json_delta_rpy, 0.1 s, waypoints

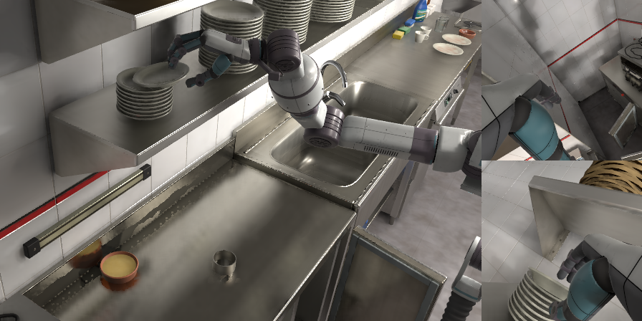R 620 -898 709, 42 -61 -67, 38 -55 74, 45, tips 21 26 153, 30 88 155, 6 93 155. L 682 -130 928, 0 0 -100, -100 0 0, 119, tips 21 14 152, 30 -130 154, 6 -130 154. Camera 1590 -178 1262, -73 -40 -55, -53 84 9

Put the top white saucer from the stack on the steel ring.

{"right": {"position": {"x": -0.3, "y": 0.0, "z": -1.2}, "grip": 0.28, "thumb": {"thumb_x": 0.1, "thumb_y": 6.0, "thumb_z": 0.0}, "index": {"index_x": 0.0, "index_y": -6.8, "index_z": 0.0}, "middle": {"middle_x": 0.0, "middle_y": -6.1, "middle_z": 0.0}}, "left": {"position": {"x": -0.2, "y": -0.1, "z": 0.0}}}
